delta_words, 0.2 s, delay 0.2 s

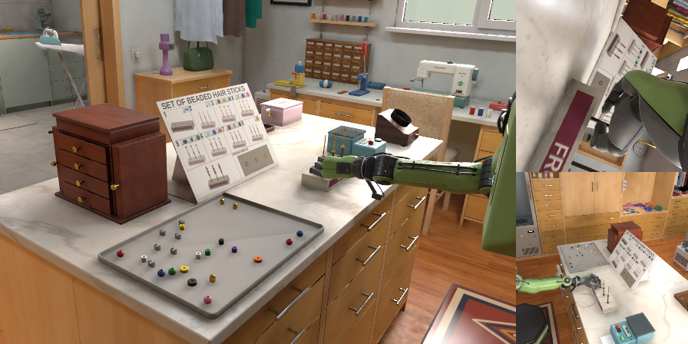R 215 489 1330, -29 22 93, -96 -3 -29, 8, tips 18 30 107, 18 62 108, 6 44 66, -10 41 59. Base. Camera 551, 1 36 93, 100 -4 0

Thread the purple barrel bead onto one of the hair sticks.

R right 7 up 20 near 24 ccw 11 open 2t500498500i500504500m500500507r500499506 B500500500
